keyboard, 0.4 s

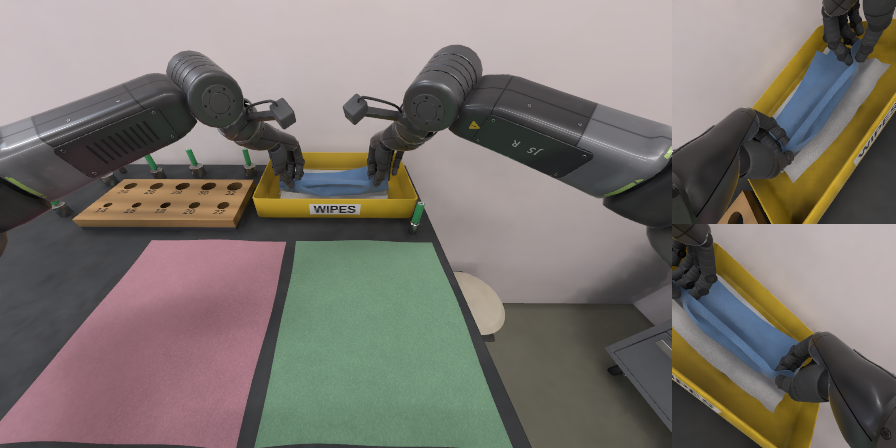R 88 261 412, -4 100 0, -16 -1 99, 3, tips 15 48 123, 21 62 125, 4 70 124, -13 62 122, -27 64 110. L -100 265 413, 5 100 -2, -41 0 -91, 0, tips 17 -48 123, 21 -70 125, 4 -56 126, -12 -59 122, -28 -61 110. Base. Head 0 22. Camera 307, 0 68 73, 100 0 0

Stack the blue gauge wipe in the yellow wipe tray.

R> f4 s2 x3 L> f3 s3 q1
